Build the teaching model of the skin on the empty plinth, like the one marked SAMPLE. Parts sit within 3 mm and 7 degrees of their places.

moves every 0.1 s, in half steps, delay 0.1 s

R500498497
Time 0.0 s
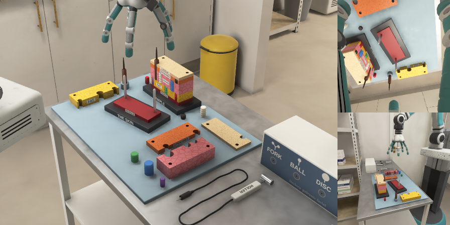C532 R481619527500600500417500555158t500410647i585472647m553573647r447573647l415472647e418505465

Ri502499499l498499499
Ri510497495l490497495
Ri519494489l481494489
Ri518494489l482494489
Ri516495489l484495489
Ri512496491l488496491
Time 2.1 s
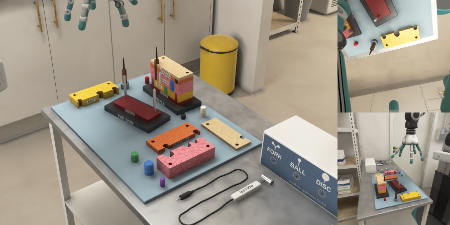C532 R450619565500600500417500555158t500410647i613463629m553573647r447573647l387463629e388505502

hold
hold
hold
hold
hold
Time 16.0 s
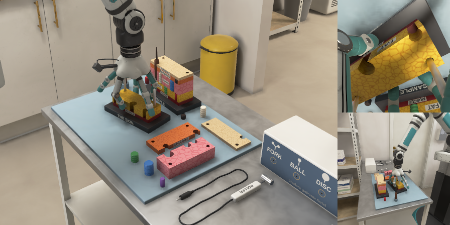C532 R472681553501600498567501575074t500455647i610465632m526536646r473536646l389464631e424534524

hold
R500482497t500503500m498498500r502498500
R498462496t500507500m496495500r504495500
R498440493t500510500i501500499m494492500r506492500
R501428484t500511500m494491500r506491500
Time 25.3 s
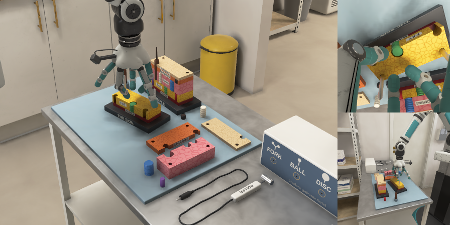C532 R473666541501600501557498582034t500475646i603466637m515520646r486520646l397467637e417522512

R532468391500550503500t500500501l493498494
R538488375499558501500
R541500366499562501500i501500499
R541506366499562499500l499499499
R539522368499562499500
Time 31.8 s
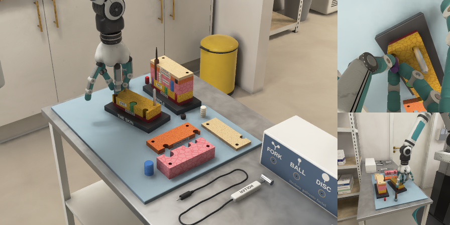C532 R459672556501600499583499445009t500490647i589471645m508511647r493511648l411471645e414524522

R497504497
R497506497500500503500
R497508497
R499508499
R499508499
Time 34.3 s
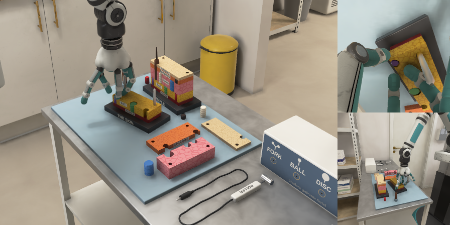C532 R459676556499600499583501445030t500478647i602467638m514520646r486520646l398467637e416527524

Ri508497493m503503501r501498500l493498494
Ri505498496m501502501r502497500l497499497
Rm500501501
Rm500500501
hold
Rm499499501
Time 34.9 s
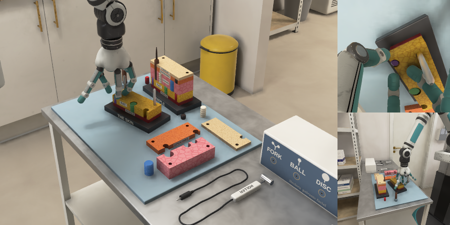C532 R459676556499600499583501445031t500478647i613463629m516522647r487518646l390464632e416527524

Rm499499501
Rm499498501
hold
Rm499498500
hold
R497500497t500502500m498497500r501499500
R497484497t500501500m498497499r500501500
R499464499t500504498m497496498r502498499
R500434500t500507496i497501503m496494496r504494497l500501500
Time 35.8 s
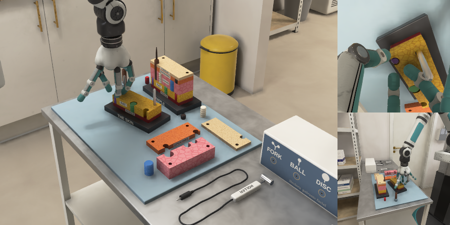C532 R459674556499600499583501445027t500479647i613463629m513518647r488517646l390464632e415526523

R501414501500498500500t500510495i494502506m494493496r506491496l503501503
R511404518499486501500t500498502i501500499m500500501r500500501l496499496
R520406540497474500500t500497502i502499498m501501501r499502501l495498495
R534414569496458502500t500494504i504499496m503504503r497504503l495498495
R545430590496442502500m501502502
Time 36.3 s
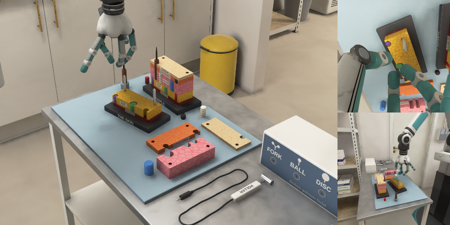C532 R462650562499600498590500457018t500483645i611464630m511514645r490514645l389464631e406517518

R551480598496436502500t500498501
R550532600494436500500
R550568600496436499500
R548584595496440499500
R537590572499452499500
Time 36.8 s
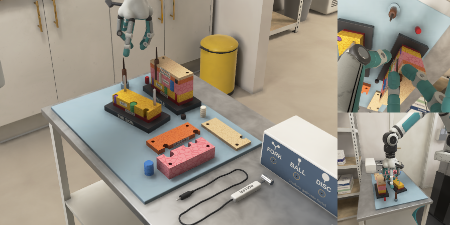C532 R476654590501600492599501516023t500481647i613463629m511516647r489515647l387463629e414531533

R526592548500466497500
R514588523501482499500
R503582506
R500562497
R498540496
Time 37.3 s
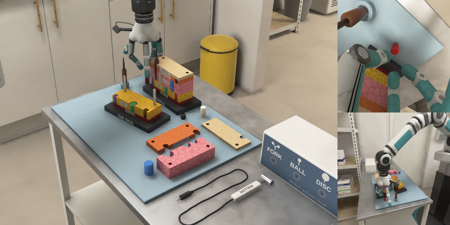C532 R481678599502600491593501537023t500481647i613463629m511516647r489515647l387463629e422554545

R500518497
R500504497501500499500
hold
hold
R500504497
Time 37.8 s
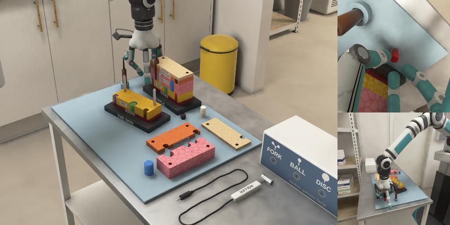C532 R481682599503600492593500537023t500481647i613463629m511516647r489515647l387463629e423557546

R501512496
R501522496
R500526497
R499520499
R499510499
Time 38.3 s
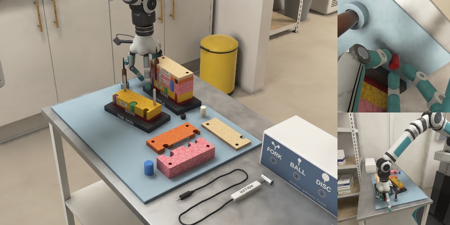C532 R481687599503600492593500537023t500481647i613463629m511516647r489515647l387463629e424560547

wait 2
R500498497
hold
Rt500502500m499498500r501498500
Rt500505500m497495500r503496500
Rt500505500r503495500
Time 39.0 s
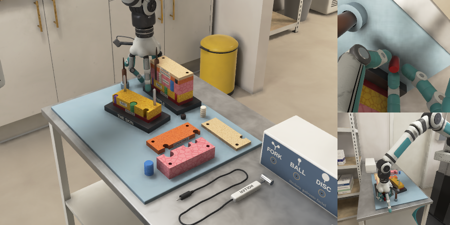C532 R481688599503600492593500537021t500482647i613463629m511515647r489515647l387463629e424561547

Rt500505500m497495500r504495500
Rt500505500m496495500r504495500
Rt500501499m499499499r501498499
Rt500505497i499500501m497496497r503496497l501500501
Rt500509494i495501504m495493494r505493494l505502505
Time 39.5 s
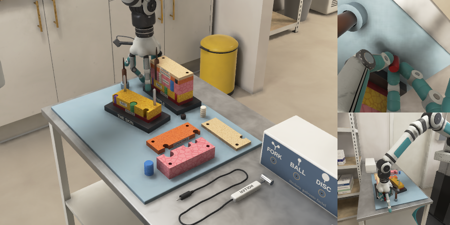C532 R481688599503600492593500537012t500485647i613463629m508511648r492510648l387463629e424561547

Rt500512493i494502505m493491494r506492494l506502505
Ri494502505l506502505
Ri494502505m494492495l506502505
Ri494502505l506502505
Ri494502504l506502504
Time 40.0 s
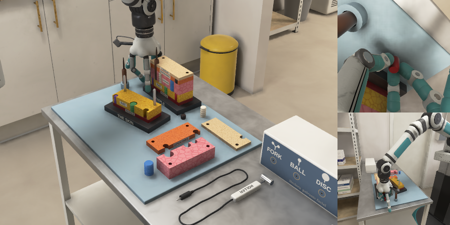C532 R481688599503600492593500537010t500487646i605466636m508511647r493510647l395466636e424561547

R499496499i494502504l506502504
R499484499i494502504l506502504
R500464497i493502504l507502504
R500434497i493502504
R500410497500502500500i493502504
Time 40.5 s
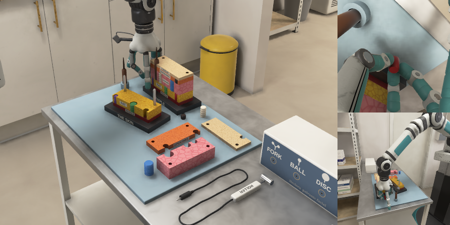C532 R481683599503600492593500537010t500487646i595469642m508511647r493510647l405469642e423558546

R498396493500504500500i495502503l503501502
R499390483500508500500
R501390452500522500500
R502390421500540500500
R504392392501554501500l499500499
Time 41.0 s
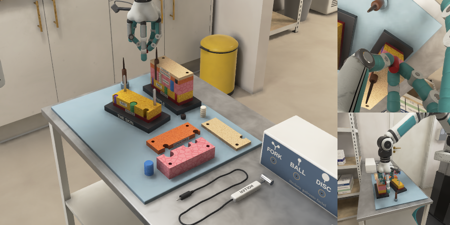C532 R481654592503600492597499525010t500487646i590471645m508511647r493510647l409470645e418540538

R504398377501562501500
R504424371500564503500
R504458371500566503500l502501501
R505508370500566500500
R504548374500564500500
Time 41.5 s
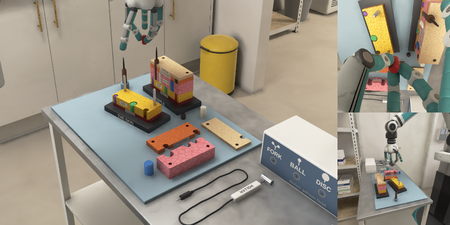C532 R482635558498600494594500466010t500487646i589471645m508511647r493510647l409470644e411520517

R503572389500556500500
R502582412500544500500
R500586446500526500500
R499584475499512499500
R498582493
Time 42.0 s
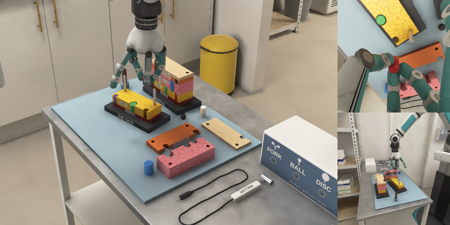C532 R483656535495600496573501432010t500487646i589471645m508511647r493510647l410471645e418521509

R499576499
R499558499
R497536497
R497516497
hold
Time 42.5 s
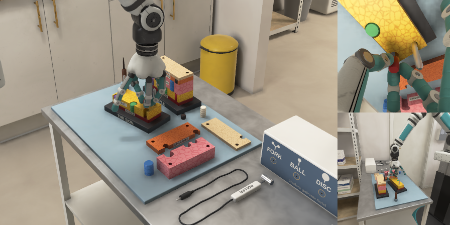C532 R483673535496600495572500431010t500487646i589471645m508511647r493510647l410471645e426530512

hold
hold
hold
R497498500
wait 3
R499500499
R499502499501500501500
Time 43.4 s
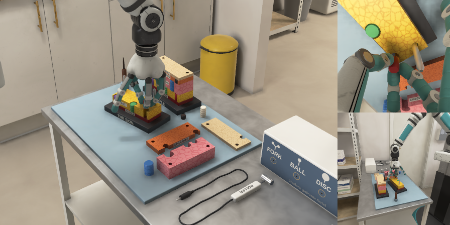C532 R483673535496600495572500431010t500487646i589471645m508511647r493510647l410471645e426531513

R499504499
R499506499
R499508499
R497510497
R497508497
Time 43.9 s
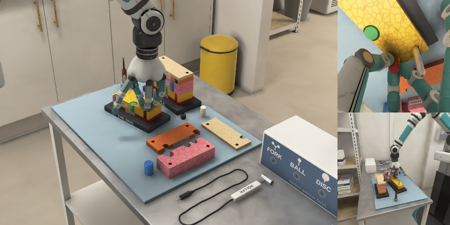C532 R483675535495600496573501431010t500487646i589471645m508511647r493510647l410471645e427532513

R499506499
hold
hold
Rt500508496m496494496r504495497
Rt500503499m498498499r501498499
Rt500499500m500501500r500501500
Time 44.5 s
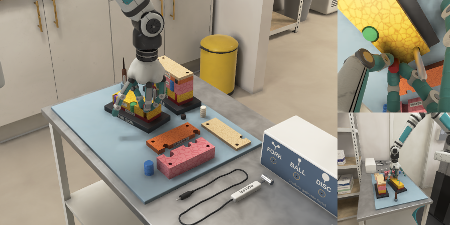C532 R483676535495600496572501431010t500487646i589471645m508510647r492510647l410471645e428533513

Rr500501500
Rt500500499m501501500r500501500
Rt500500499m501501500
Rt500497499m503503500r498503499
Rt500495499i508497496m504506500r497505499l492497496
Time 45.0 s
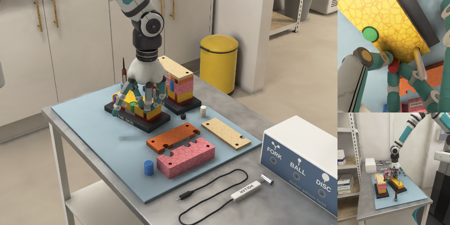C532 R483676535495600496572501431013t500484647i589471645m508511646r491511647l410471645e428533513

Rt500495500i513496492m505506500l487496492
Rt500498501i516495489m504506501l484495489
Ri515495489l486495490
Rl490496492
Ri507498495l494498495
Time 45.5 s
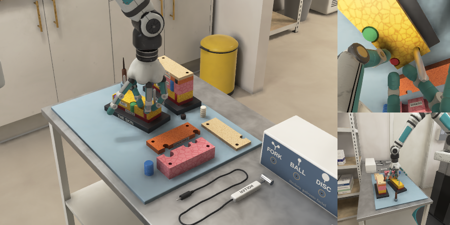C532 R483676535495600496572501431025t500480647i606466635m513517646r489516646l394466635e428533513

Rm501501501l497499497
Rm500501501
R499498499t500498500i502499498m502503501r498502501l498500499
R499488499t500494500m504506501r496505501l499500499
R499474499t500491500i502499498m506509501r495508501
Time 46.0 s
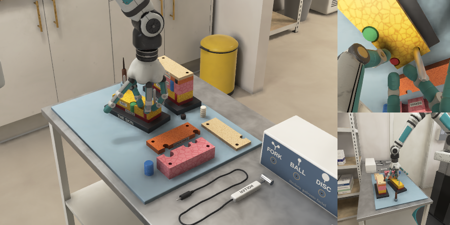C532 R483676535495600496572501431027t500479647i612464630m514519647r488517646l387463629e428533513

R498458496t500489500m505508500r494509500l500500499
R501450493t500489500m505507500r493509500l498499498
R513444477499502501500t500489500m506507500r493510500l498499498
R526446459499504501500t500489500m506508500r493510500
R541458440499508501500t500492500m505507500r494508500l496499496
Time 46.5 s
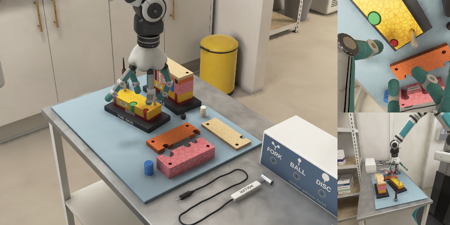C532 R485663532495600496572501430058t500462647i613463629m522530647r478530647l390464632e424527510

R549472426497510503500
R554490420494510503500
R554506420494510503500
R552522420497510503500
R552536420499510501500
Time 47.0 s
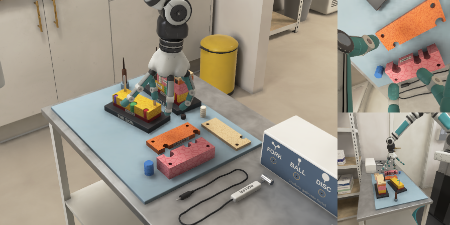C532 R499660511492599493565501424072t500456647i613463629m526536647r474536647l390464632e429529501

R552546423496508502500
R548548430496508502500
R534548447497506500500
R518546465499504499500
R508534483499502499500
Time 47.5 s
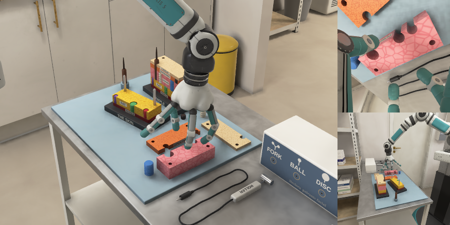C532 R511673493489599492559500419072t500456647i613463629m526536647r474536647l390464632e441543493

R501522496
R497510500
hold
hold
R497504500
R496514502
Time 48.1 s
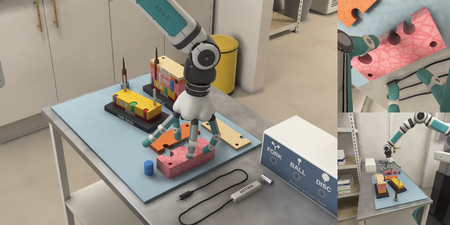C532 R512678492489599492559500419072t500456647i613463629m526536647r474536647l390464632e443547492

R496528502
R497536500
R499528499
R499512499
hold
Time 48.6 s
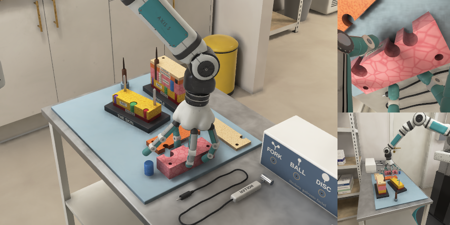C532 R512685492489599492559500419072t500456647i613463629m526536647r474536647l390464632e446552492

hold
hold
Rt500502500m498497500r502498500l498499497
Rt500506500m496495500r503495500
Rr503495500
Rt500506500m496495500r503495500
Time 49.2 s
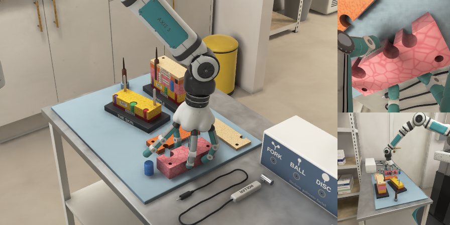C532 R512686492489599492559500419067t500458647i613463629m524533647r475534647l391465632e446552492

Rt500506500m496495500r504495500
Rt500500499m499498499
Rt500509497i499501501m495493497r505494498l497499497
Rt500517493i496501504m491487494r508488494l499500500
Rt500524490i493502506m488482492r511484492l503501502
Rm489483492l505502504
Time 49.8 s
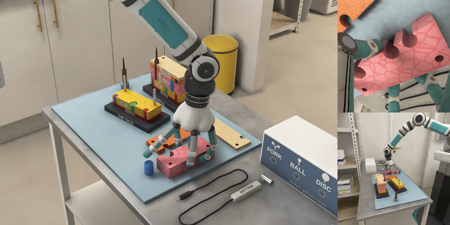C532 R512686492489599492559500419056t500463646i611464631m520529647r479530647l392465633e446552492

Rt500523490i494502505m490482492r509484493l506502505
Ri494502505l506502504
Ri494502505l506502504
hold
Rm491482492r508483492l506502504
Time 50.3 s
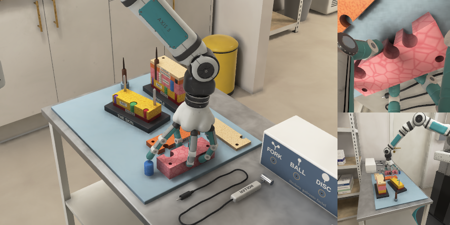C532 R512686492489599492559500419056t500463646i602467639m520529647r480530646l401468640e446552492

hold
R497496500
hold
hold
R497482500
R493464505500496500500m492481492r507483493
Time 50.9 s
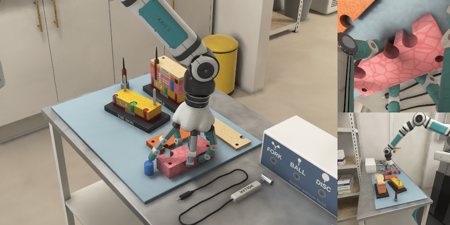C532 R512686492489599492559500419055t500463646i600467640m520529646r480529646l406470643e446552492

R484442521500482500500
R474422541500464500500
R455414567500442500500
R440414589500424500500
R434416599500414500500
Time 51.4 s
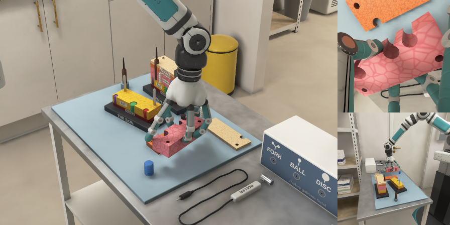C532 R506670501492599489578500438055t500463646i600467640m520529646r480529646l406470643e437538497

R432420601500412500500m493481492r506482493
R431438602500412503500
R431460602500410503500
R431480602501410501500
R432492598500412500500
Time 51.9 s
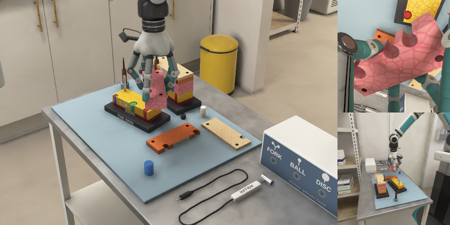C532 R488653529503599486598500517055t500463646i600467640m520529646r479529646l406470643e418521509

R442504585500424500500
R454510569501440501500
R471514541501462501500m494481492r505482493
R487514518501482501500
R496508504
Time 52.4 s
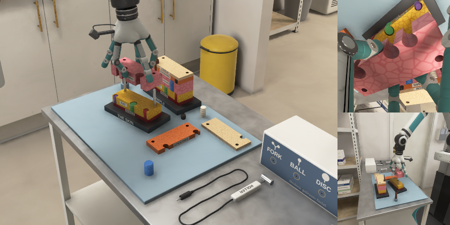C532 R475655550510599490569500573055t500463646i600467640m520529646r479529646l406470643e410519517

hold
R500496497500500500500
R500496497
Rm495480493r505481493
R501500499
R503502497
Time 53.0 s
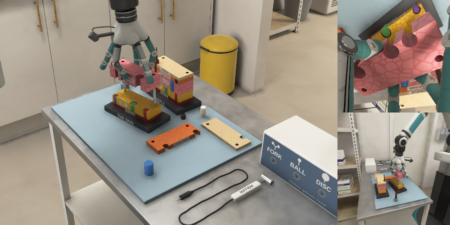C532 R474656551510599491567500575055t500463646i600467640m520528646r479529646l406470643e410520517

R501506499
R500508497
R499510499
R499512499
R499520499m495480492r504481493
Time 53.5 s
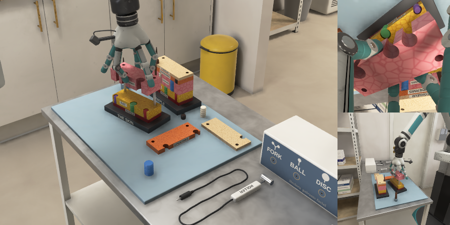C532 R475659551510599491567500574055t500463646i600467640m520528647r479528646l406470643e412521518

R500526497
R500530497
R499532499
R499532499
R499530499
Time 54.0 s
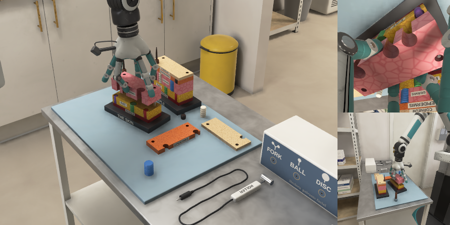C532 R475668551510599491567500574055t500462646i600467640m520528646r479528646l406470643e416525521

R497520497m496480493r503482493
R499510499
R499502499
hold
hold
hold
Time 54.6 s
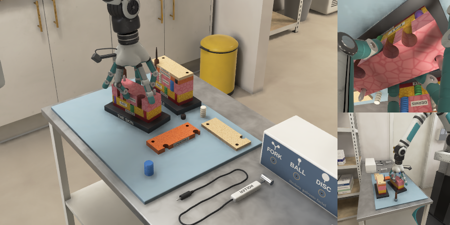C532 R475672551510599491567500574055t500462646i600467640m520528646r479528646l406470643e418528523

R500498497
R500500497
R500500497
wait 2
Rt500513496m497491497r502491497
Rt500501500m499500500r500500501
Rt500499500m501500500r499500500
Rm501500500r499500500
Rt500500499m501500500r499500500
Rt500499500m501501500r499501500
R500500497t500496500i501500499m504504500r496504500l499500499
Rt500493500i506498495m507508500r494507500l490497493
Rt500495500i510497492m505506500r496506500l489496492
Rt500499500m502503500r498503500l488496491
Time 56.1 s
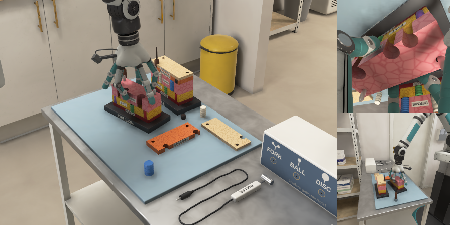C532 R475672551510599491567500574068t500456647i601467639m524533647r475533647l404469642e419528523

Ri507498494l489496492
Ri504499496
Ri503499497l495498496
hold
Rl499500499
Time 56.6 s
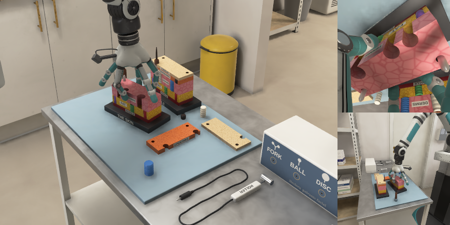C532 R475672551510599491567500574074t500455647i612464630m527537647r473536647l388464630e419528523

hold
hold
R499482499t500504500m498497500r502497500
R499462499t500507500m496494500r504494500l497499497
R503442497500502500500t500510500m494491500r506492500
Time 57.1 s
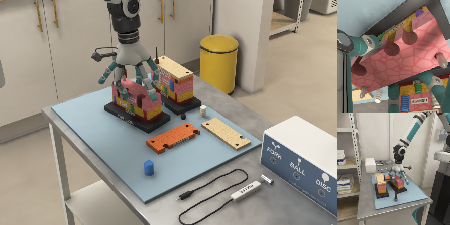C532 R475670551510599491567500574070t500457647i612464630m526535647r474535647l390465632e418528522

R511430497500508500500t500510500m493491500r507491500
R539424495503526503500t500508500
R573428494504544504500t500504499i499500501m497497499r502497499l498499498
R597446491506558505500t500501500i501500499m499498500r501499500
R610468489507568504500t500503500m498497500r502497500
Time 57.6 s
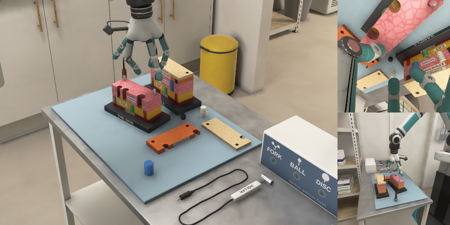C532 R487651550506599491583500556046t500469646i612464630m518526647r481526646l390464632e415522517

R614494488509570502500t500503499i500500501m498497499r502498499
R613518489509570502500t500501500i501500500m499499500r500499500l498499498
R607544489508568500500m500499500r500499500
R599562490508562497500t500504499i499500501m498497499r502497499l499500499
R569572493506542497500t500500501i500499500m500499500r501500500l498500498
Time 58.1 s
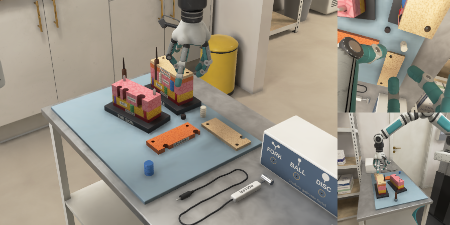C532 R517656548499600497600501493042t500471646i613464629m517523647r482524646l389464631e433540515

R538576497504524498500t500501500m499499500r501499500
R514574499503510497500t500499501m500501501r500500501l497499497
R501570499
R497554500
R497536500
